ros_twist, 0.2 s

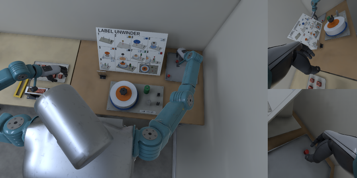R 627 -439 45, 0 0 -100, 96 27 0, 21, tips 15 22 124, 15 72 125, 7 44 74. L 356 257 203, 0 0 -100, -67 75 0, 43, tips 15 -18 124, 21 -76 126, 4 -75 126. Base. Camera 34 -185 1077, 32 3 -95, 10 -100 0

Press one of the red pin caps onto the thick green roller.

right_twist: {linear: {x: 0.004, y: -0.001, z: -0.051}, angular: {x: 0.00, y: 0.00, z: 0.00}}
right_gripper: {position: 0.015}
right_thumb: {thumb_x: -0.001, thumb_y: 0.015, thumb_z: -0.003}
right_index: {index_x: 0.000, index_y: -0.012, index_z: -0.002}
right_middle: {middle_x: 0.000, middle_y: 0.000, middle_z: 0.000}
left_twist: {linear: {x: 0.000, y: 0.000, z: 0.000}, angular: {x: 0.00, y: 0.00, z: 0.00}}
left_gripper: {position: 0.042}
left_thumb: {thumb_x: 0.000, thumb_y: 0.000, thumb_z: 0.000}
left_index: {index_x: 0.000, index_y: 0.000, index_z: 0.000}
left_middle: {middle_x: 0.000, middle_y: 0.000, middle_z: 0.000}
cmd_vel: {linear: {x: 0.000, y: 0.000}, angular: {z: 0.00}}
